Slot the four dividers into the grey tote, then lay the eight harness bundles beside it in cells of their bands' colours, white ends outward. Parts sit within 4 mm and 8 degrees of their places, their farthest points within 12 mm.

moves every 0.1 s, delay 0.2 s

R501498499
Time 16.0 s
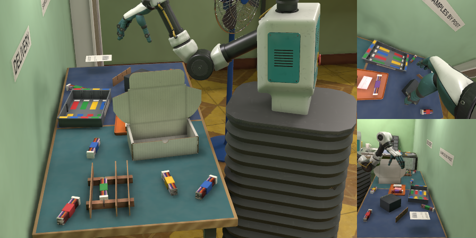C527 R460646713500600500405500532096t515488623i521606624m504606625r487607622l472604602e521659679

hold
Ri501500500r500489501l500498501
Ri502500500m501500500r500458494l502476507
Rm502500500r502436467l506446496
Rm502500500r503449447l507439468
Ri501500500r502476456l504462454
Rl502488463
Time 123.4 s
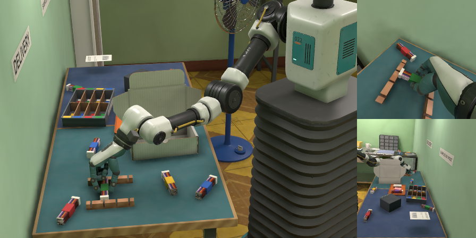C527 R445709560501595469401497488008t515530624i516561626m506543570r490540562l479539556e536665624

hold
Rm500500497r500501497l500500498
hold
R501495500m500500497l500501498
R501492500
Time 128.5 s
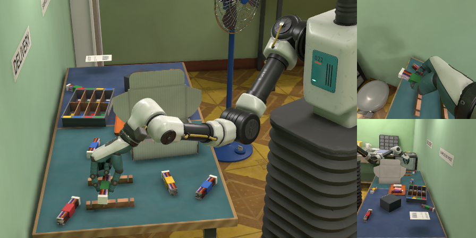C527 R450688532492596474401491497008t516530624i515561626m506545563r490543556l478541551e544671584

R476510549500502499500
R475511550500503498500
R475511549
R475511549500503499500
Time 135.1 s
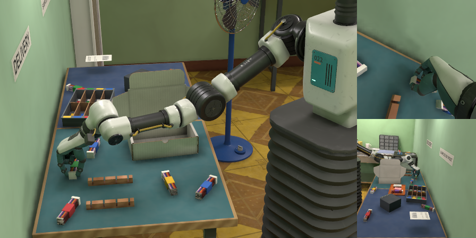C527 R418708582496600500401496510009t515527624i518560626m506544570r490540562l479540556e521660604

Rm500500497r500501497l500500498
hold
R502498501m500500497r500501498l500501498
hold
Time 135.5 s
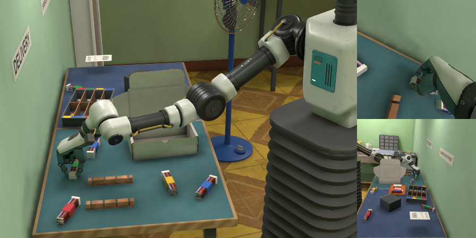C527 R418708582496600500401496510010t515527624i516560625m506544566r490540559l479540554e521660604

hold
Rm500501498r499501499l500501499
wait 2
R501491501r500501499l500501499
R501484502500500499500
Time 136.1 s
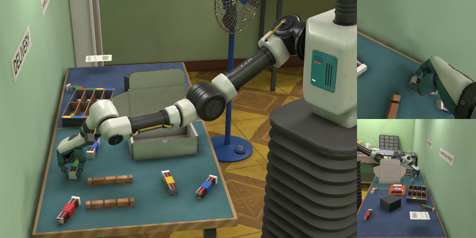C527 R418708582496600500401496510010t515527624i516560626m506545563r490542557l478541552e521660604

R501471508501499498500
R502461516502497496500
R503454525503496494500
R504452531504495492500
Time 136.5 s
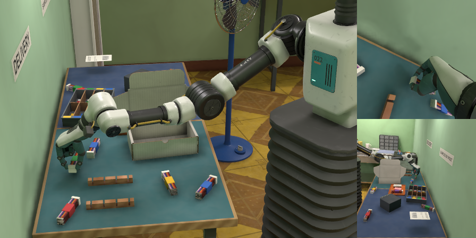C527 R418701584498600501400498509010t515527624i516560626m506545563r490542556l478542551e521659605

R504451533504494491500
R504450534504493491500
R505451534504493490500
R505451535504493490500
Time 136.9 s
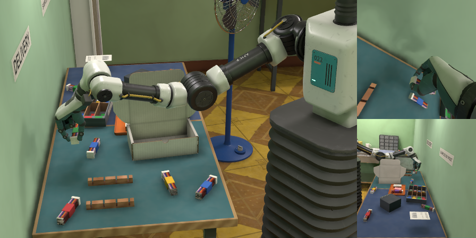C527 R419683597509599506400509502010t515527624i516560626m506545563r490542556l478542551e516654610

R505451535504493490500
R505454533504494491500
R505463526503495493500
R504474518502497496500
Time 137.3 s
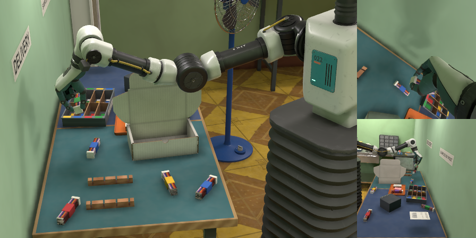C527 R421664611521597513403522493010t515527624i516560626m506545563r490542556l478542551e509641615

R504486508501498498500
R503493503
hold
hold
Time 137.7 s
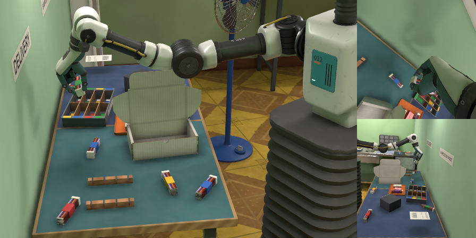C527 R422656618526595516405528489010t515527624i516560626m506545563r490542556l478542551e506631617

B499498500
B496493500
B492485501
B487478501
B483472501
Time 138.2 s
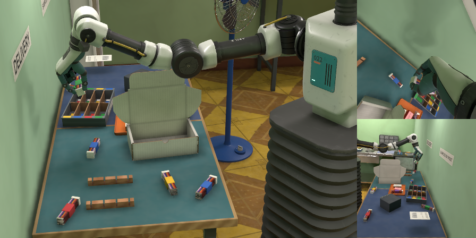C527 R422655618526595516405528489010t515527624i516560626m506545563r490542556l478542551e506631619

B480466501
B479463501
B478462501
B479463501
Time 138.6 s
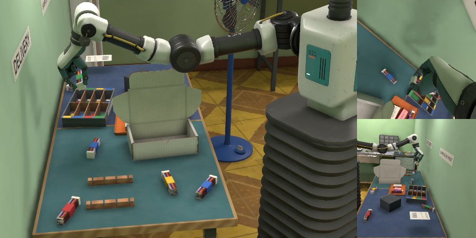C527 R420655632526595516405528489010t515527624i516560626m506545563r490542556l478542551e505631632

B480465501
B482468501
B485474501
B489481500
